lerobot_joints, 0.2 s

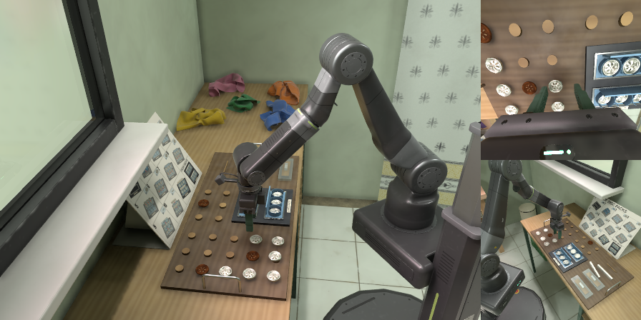R joints -76 42 90 0 48 21, 244 454 82, 1 0 -100, 82 -57 1, 52. Torso joints 434. Base. Camera -664 884 938, 77 -35 -53, -44 -90 -5
{"j1.pos": -75.7, "j2.pos": 42.2, "j3.pos": 90.3, "j4.pos": -0.4, "j5.pos": 47.5, "j6.pos": 21.0, "grip.pos": 47, "t1.pos": 433.6, "forward.pos": 0.0, "left.pos": 0.0, "turn_left.pos": 0.0}

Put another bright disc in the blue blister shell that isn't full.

{"j1.pos": -80.3, "j2.pos": 45.2, "j3.pos": 84.5, "j4.pos": 0.0, "j5.pos": 50.1, "j6.pos": 25.3, "grip.pos": 47, "t1.pos": 433.6, "forward.pos": 0.0, "left.pos": 0.1, "turn_left.pos": 0.0}
